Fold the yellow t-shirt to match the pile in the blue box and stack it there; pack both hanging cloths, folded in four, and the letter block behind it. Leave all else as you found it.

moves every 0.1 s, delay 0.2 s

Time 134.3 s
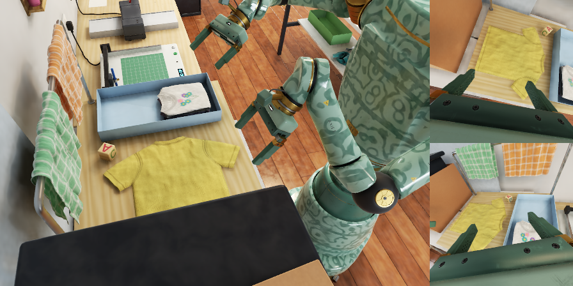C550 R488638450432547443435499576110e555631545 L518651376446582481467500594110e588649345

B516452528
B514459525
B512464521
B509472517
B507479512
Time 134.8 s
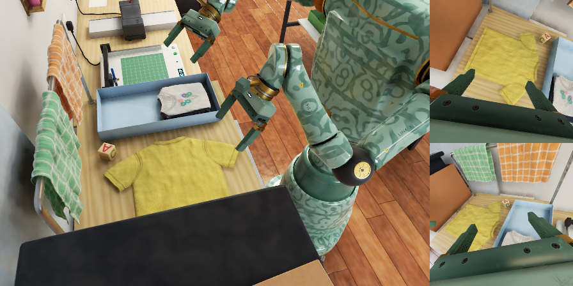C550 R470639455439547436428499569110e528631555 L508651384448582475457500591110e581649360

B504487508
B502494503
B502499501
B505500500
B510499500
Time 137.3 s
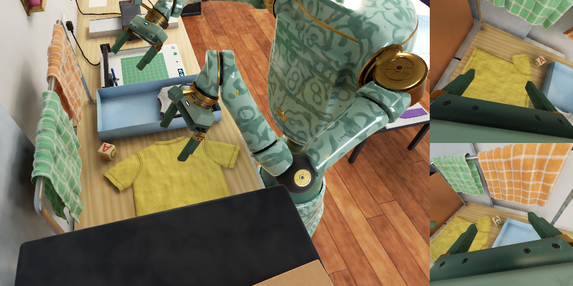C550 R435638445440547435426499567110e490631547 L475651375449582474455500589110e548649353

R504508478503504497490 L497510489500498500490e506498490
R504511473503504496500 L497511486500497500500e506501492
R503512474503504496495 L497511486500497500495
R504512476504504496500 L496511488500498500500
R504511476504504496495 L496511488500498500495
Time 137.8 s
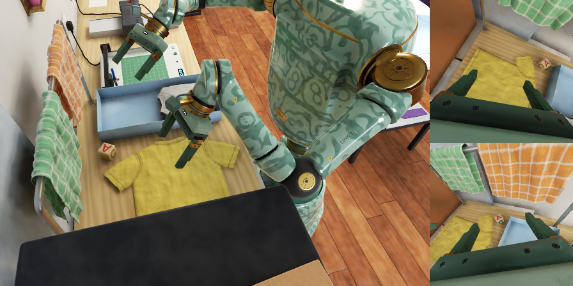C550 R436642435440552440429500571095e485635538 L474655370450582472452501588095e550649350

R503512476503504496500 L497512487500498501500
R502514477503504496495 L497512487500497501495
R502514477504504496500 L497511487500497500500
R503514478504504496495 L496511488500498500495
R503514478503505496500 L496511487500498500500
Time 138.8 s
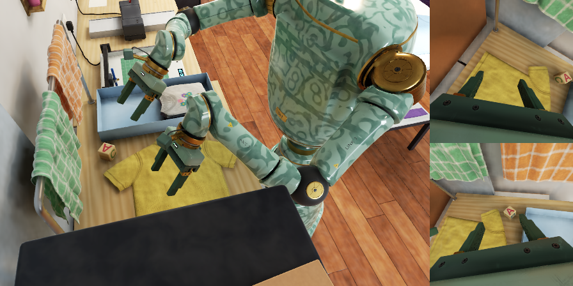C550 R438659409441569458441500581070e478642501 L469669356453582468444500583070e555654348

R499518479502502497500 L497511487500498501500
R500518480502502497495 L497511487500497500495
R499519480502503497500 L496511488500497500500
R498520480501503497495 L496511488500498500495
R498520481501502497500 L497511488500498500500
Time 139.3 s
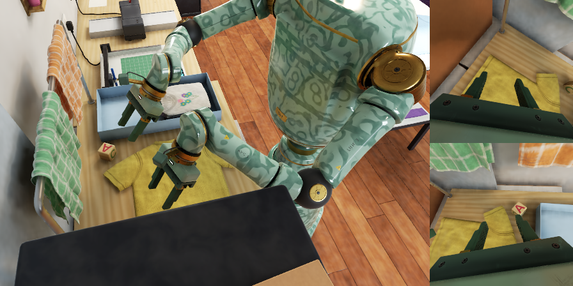C550 R438670397444574464446500584060e480644487 L467676349454582466440500580060e557655347

R499521481502502497495 L497511488500497500495
R498521482502503497500 L496511488500497501500
R498520483502503497500 L496510489500498501500
R499512490 L499506492500499500500
R500503497
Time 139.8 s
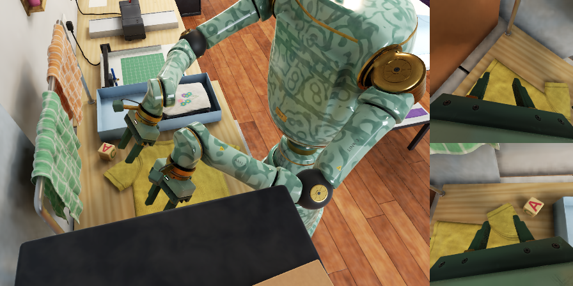C550 R436680388446578469450500587050e483645476 L465682342456582464436500577050e557655346

hold
hold
hold
hold
R494505496500498500500 L495506496500501500500
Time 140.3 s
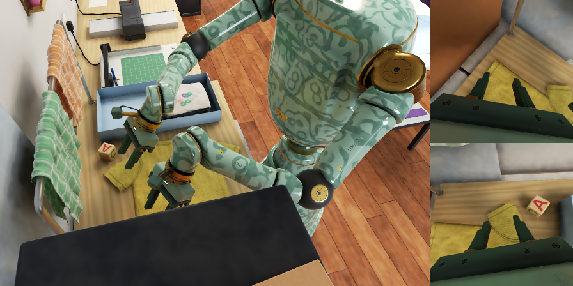C550 R436683386447579470451500587050e485645472 L465683341456582464436500577050e557655346

R488511493500497500500 L490512492500502500500
R486513492500497501500 L488514490501502499500
R488513492499497501497 L489513491501502499497
R490512494499497500500 L491512493500503500500
R491511494500497500500 L492511494500503500500
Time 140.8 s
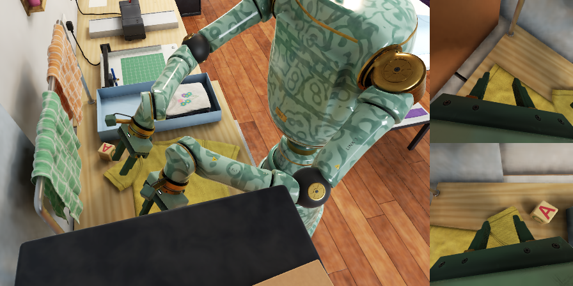C550 R431688383448579467447500585047e486645468 L460689337456583466438500579048e555654347

R492510495500497500500 L494510494
R494510496500496500500 L495509495500502500500
R496509497500496501500 L496509498501503500500
R498508498499497501500 L498508499501502499500
R499507500 L500508500
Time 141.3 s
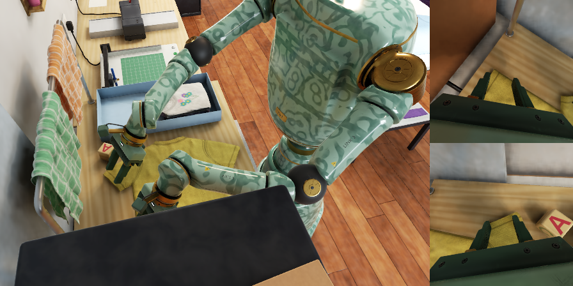C550 R426694380450579464441500581047e489644463 L457695334455583468442500582047e553653348

R500507500 L500507500500501500500
R501507500 L500506500
R501506500 L501505500
R501506500500500500497 L501505501
R501507501500500500508 L500504500500500500497
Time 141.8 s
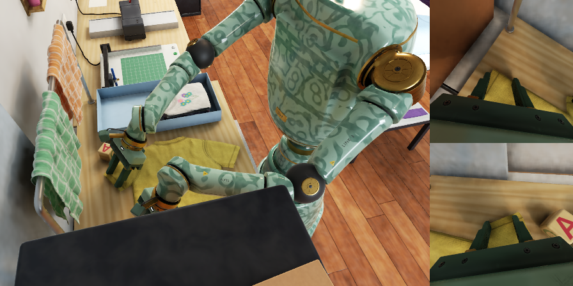C550 R426698380450578463440500580047e490645462 L456698334455584469443500582047e553653349

hold
R501507500501500498500
hold
hold
hold
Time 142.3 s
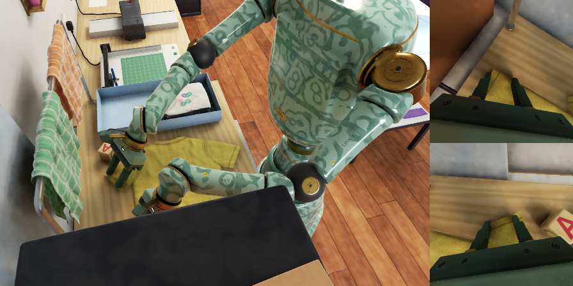C550 R426698380450578463440500580045e490645462 L457700334455584469443500582044e553654350

L499501500500500500503
hold
L500501500500500500497
hold
hold
hold
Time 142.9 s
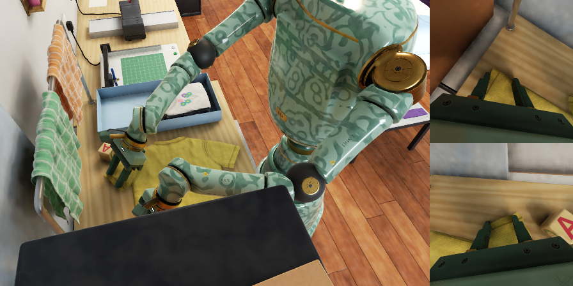C550 R426698380450578463440500580045e490645462 L457700334455584469443500582044e553654350

R500506501500500499507 L499501499500500500497
R500505501500500499492 L499501499500500500504
L499502500500500500509
R501504501
hold
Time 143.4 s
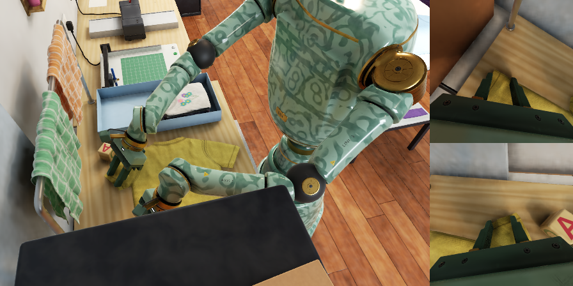C550 R426698380450578462440500580038e490645462 L457700334455584469443500582040e553654350

hold
hold
R500504500501500499503
hold
hold
hold
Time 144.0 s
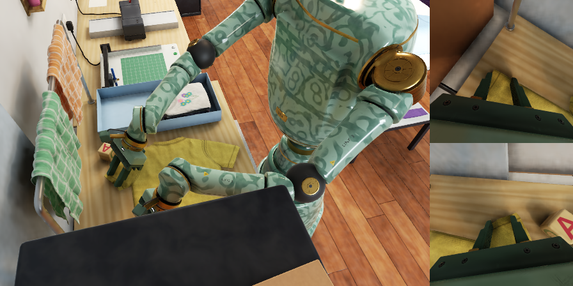C550 R426698380450578463440500580040e490645462 L456700334455584469443500582040e553654350

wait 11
R500504501500500499492 L500502500501500500492
hold
R500503501
hold
hold
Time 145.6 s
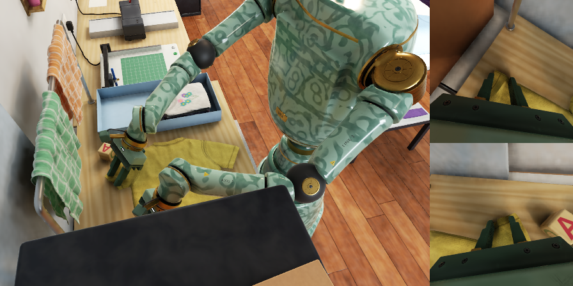C550 R426698380450578462440500580033e490645462 L457700334455584469443500582032e553654350

R500503501500501499495 L500502500500500500495
hold
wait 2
R500503501500500500493 L499502500500500500494
hold
R500503501501500499500 L500502500
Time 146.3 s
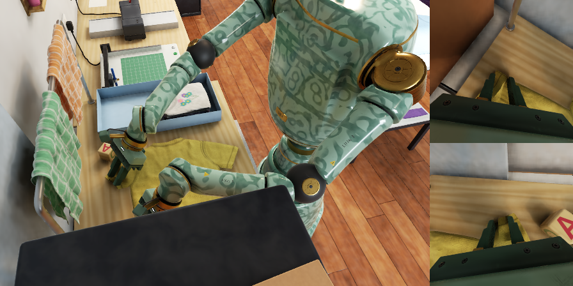C550 R426698380450578463440500580028e490645462 L457700334455583469443500582028e554654350

hold
L500502500501500499500
R500503501500500499495 L500502500501500499494
hold
hold
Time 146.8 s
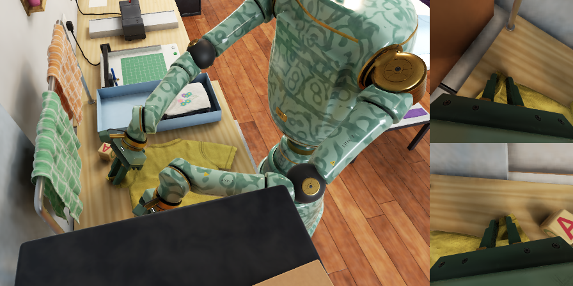C550 R426698380450578463440500580017e490645462 L456700334455584469443500582016e553654350

R500503500500501500493 L500502500500500500494
hold
hold
R501502501501500499497 L500502500500500500497
L500502500500500500497
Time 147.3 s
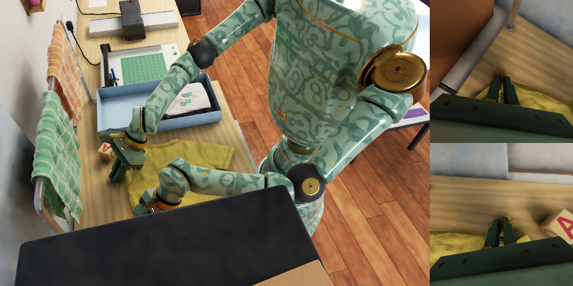C550 R426698380450578463440500580010e490645462 L456700334455584469443500582011e553654350

R500502501500500500503
R500502500500500500495 L500502499500500499495
hold
hold
hold
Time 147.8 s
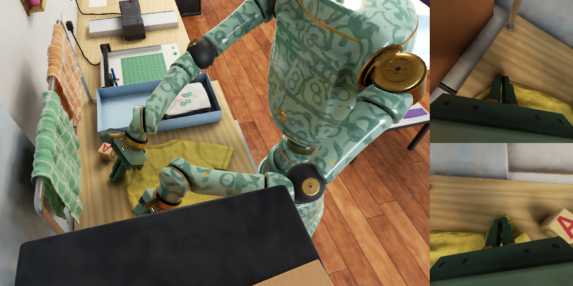C550 R426698380450578463440500580004e490645462 L456700334455584469443500582003e553654350

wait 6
R501491502e495496506 L501495500500500501500
R503480503500501500500e491494511 L501489500500501501500
R506475503500502500500e491495512 L502486500499501501500
R510477504500502500500e492498512 L503486501499501501500e504496493
R510480505500502501500 L503488502499502502500
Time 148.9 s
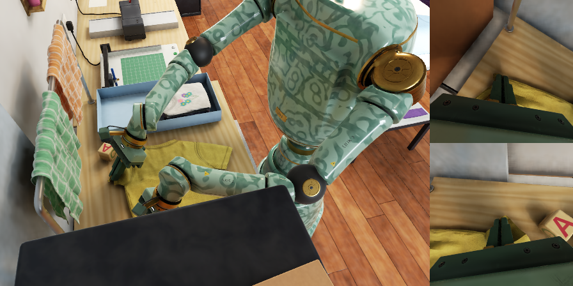C550 R427693380450578463441500581004e487643466 L456697334454583469444500583003e554654348

R511483505 L504489502499502502500
R514486505499502501500 L506491502499502502500
R518487506499504501500 L507491502498503503500
R522489507499505501500 L508493503498503503500
R524490509500505501500 L510494504498503503500
